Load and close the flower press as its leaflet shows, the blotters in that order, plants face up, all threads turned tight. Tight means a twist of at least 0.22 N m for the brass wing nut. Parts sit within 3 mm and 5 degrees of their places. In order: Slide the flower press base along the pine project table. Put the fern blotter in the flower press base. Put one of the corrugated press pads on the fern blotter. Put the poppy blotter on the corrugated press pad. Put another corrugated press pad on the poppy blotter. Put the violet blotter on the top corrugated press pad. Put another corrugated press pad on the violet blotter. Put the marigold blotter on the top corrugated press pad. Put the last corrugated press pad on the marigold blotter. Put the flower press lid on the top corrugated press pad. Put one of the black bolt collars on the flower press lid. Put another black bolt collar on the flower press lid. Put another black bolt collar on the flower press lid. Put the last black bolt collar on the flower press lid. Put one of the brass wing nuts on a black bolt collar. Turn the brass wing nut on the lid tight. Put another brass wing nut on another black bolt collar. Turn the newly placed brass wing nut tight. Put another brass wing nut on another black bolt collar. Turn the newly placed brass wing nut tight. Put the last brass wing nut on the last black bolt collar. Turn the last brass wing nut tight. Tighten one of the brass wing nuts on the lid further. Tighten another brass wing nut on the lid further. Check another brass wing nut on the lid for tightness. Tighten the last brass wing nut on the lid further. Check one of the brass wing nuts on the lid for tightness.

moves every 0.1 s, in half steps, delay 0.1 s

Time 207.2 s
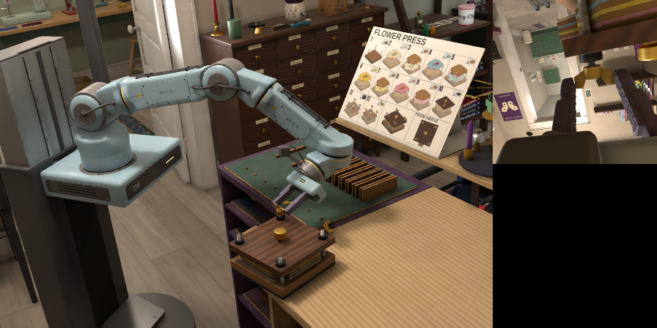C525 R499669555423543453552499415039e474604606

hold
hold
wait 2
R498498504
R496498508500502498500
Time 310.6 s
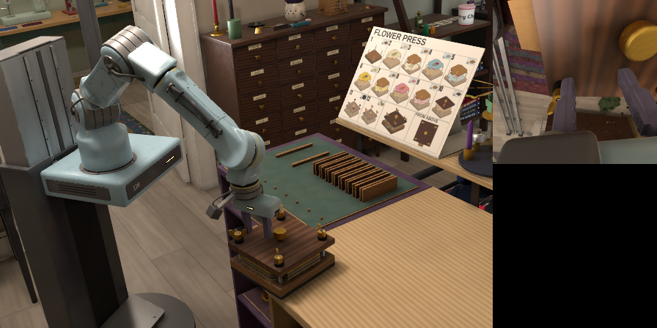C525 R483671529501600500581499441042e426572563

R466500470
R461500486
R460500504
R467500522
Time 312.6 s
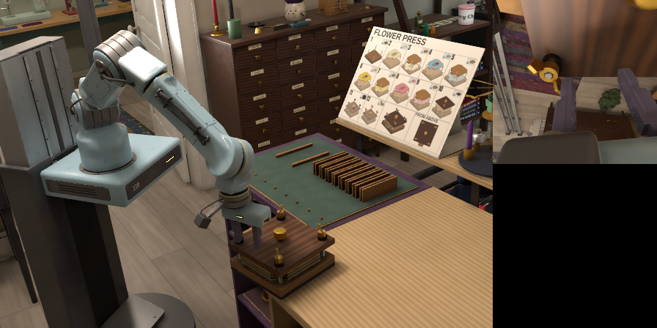C525 R477671522501600500581499441042e422573560

R474500529
R492500536
R510500542
R526500539
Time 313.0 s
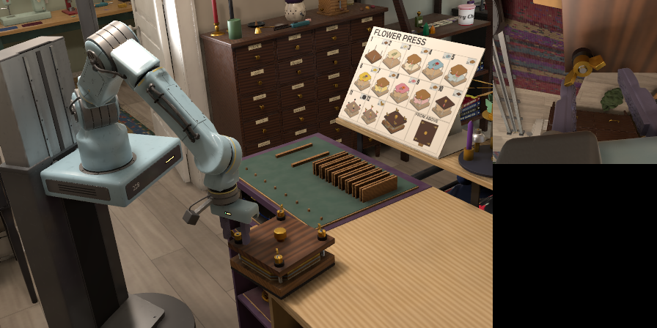C525 R472671528501600500580499441042e419568562

R534500532
R539502514
R538502494
R533502478
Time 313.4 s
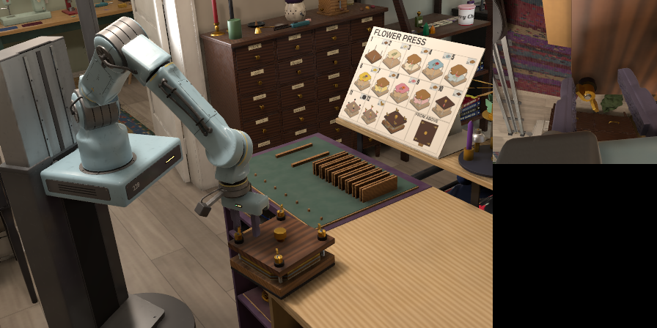C525 R478671534501600500581499441041e423567565

R526500471
R508500464
R490500458
R474500459
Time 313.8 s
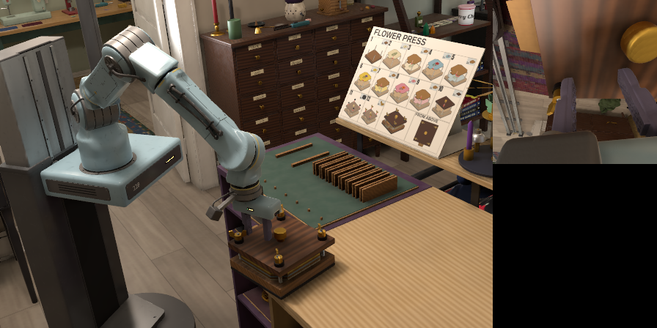C525 R483671528501600500581499441042e426573562

R466500468
R461502486
R460500504e470482496
R467500522e476478501
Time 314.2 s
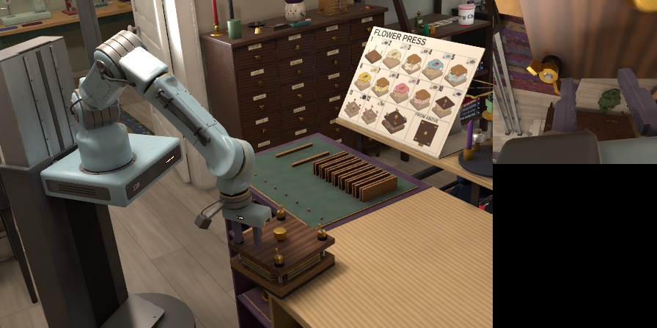C525 R477672522501600500581499441042e422573560

R474500529
R490500539
R506502540
R518506529
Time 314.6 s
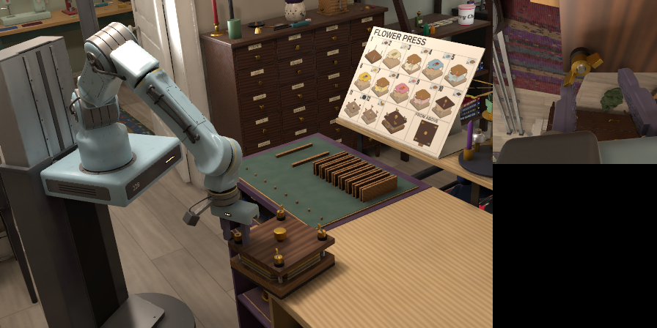C525 R472672527501600499580499441041e418568562

R519510513
R518510505
R514506505
hold
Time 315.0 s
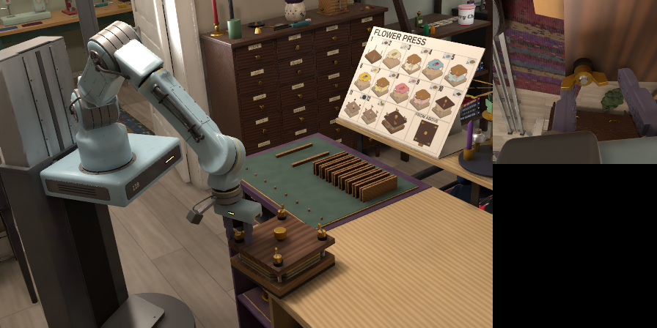C525 R473673529500600499580499441042e420569562

hold
R502502504
R496502500502498500500
R496502500502480500500
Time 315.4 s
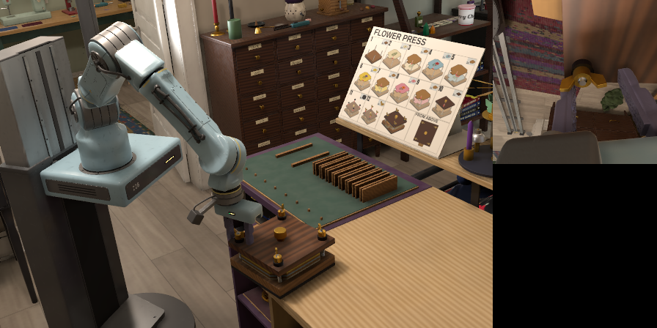C525 R473673529500600499581499441042e420569562

R500500498500460500500
R502500498500442500500
R504500498500428500500
R504500496500420500500
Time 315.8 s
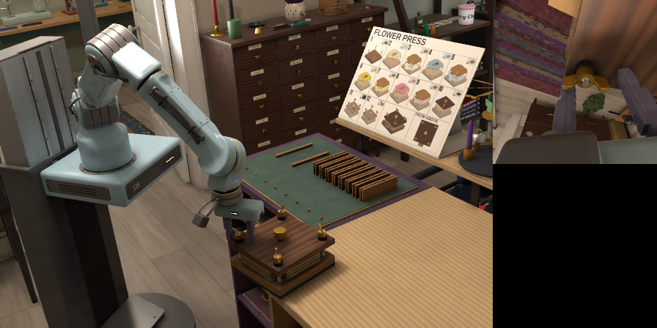C525 R473673529500600500594500465042e418570560

R506500498500420500500
R506500498500422498500
R504500500500428500500
R502500500500442500500
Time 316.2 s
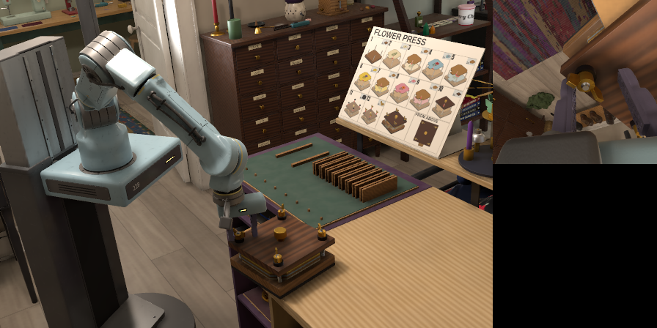C525 R474673529501600500597499523042e415572557

R504500502500458500500
R502500502500476500500
R502500502
hold
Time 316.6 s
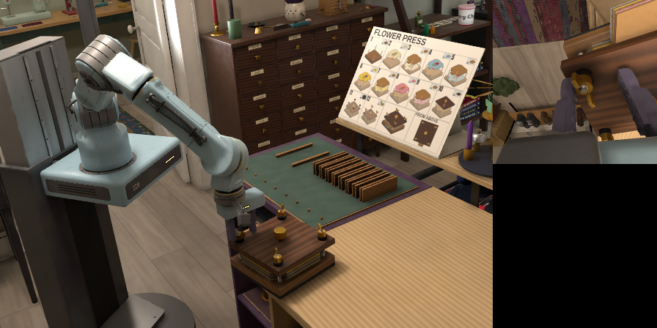C525 R475673529500600500584500554042e414574556

hold
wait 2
R502500500500500500460
R502500500500500500460
R500500500500500500460
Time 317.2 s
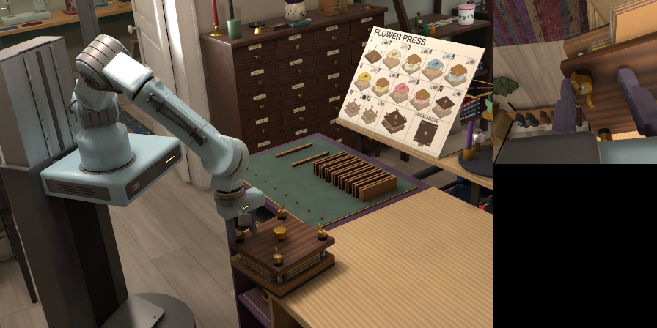C525 R475673529500600500584500554041e414574556

R500500500500500500466
hold
hold
hold
